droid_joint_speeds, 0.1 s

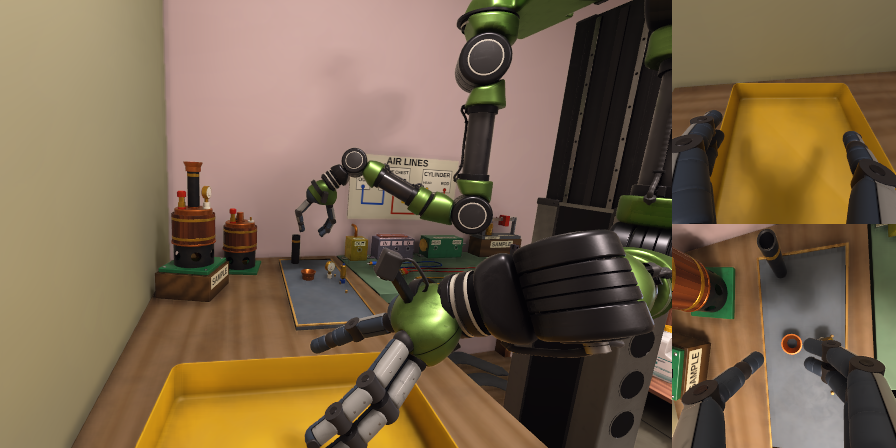R joints 29 -9 125 14 -67 146, 454 -417 165, 16 -23 -96, -99 -3 -15, 43, tips 0 -31 146, 12 29 147, -12 29 147. L joints 24 -6 106 61 -85 38, 565 268 150, 81 -12 -57, -16 -99 -3, 126, tips 0 75 145, 12 -74 147, -12 -74 147. Torso joints 738. Base. Camera 640 551 361, -25 -95 -18, -97 25 6

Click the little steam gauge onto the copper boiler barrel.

[0.04, -0.29, -0.06, 0.02, 0.03, -0.17, 0.65, 0.000, 0.000, 0.000, 0.000, 0.000, 0.000, 0.000, 0.000, 0.000, 0.00, 0.00, 0.00, 0.00, 0.00, 0.00, 0.00, 0.000, 0.000, 0.000, 0.000, 0.000, 0.000, 0.000, 0.000, 0.000, 0.000, 0.000, 0.000, 0.00]
